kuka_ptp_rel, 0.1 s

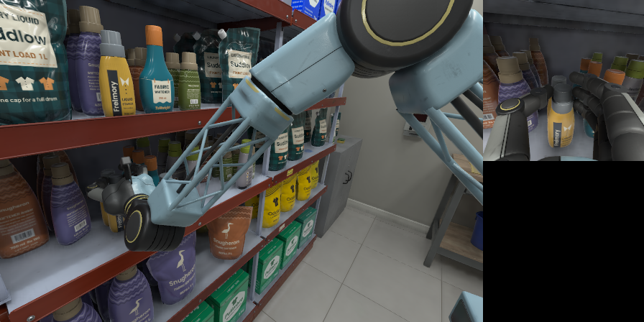R joints -8 42 9 101 41 -62 63, 973 73 162, 94 -35 -4, -35 -94 -1, 34, tips 0 -30 175, 30 19 176, 0 27 178, -30 30 178. Torso joints 543. Base. Camera 419 406 444, 44 -83 -35, -87 -49 6

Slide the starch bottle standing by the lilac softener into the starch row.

PTP_REL {A1 -0.04, A2 0.09, A3 0.01, A4 -0.08, A5 0.03, A6 -0.02, A7 -0.03}
GRIP(35.9)
SET_thumb({thumb_x 0.0, thumb_y -1.1, thumb_z 0.1})
SET_index({index_x 0.0, index_y 1.0, index_z 0.0})
SET_middle({middle_x 0.0, middle_y 1.1, middle_z 0.1})
SET_ring({ring_x 0.0, ring_y 1.1, ring_z 0.0})
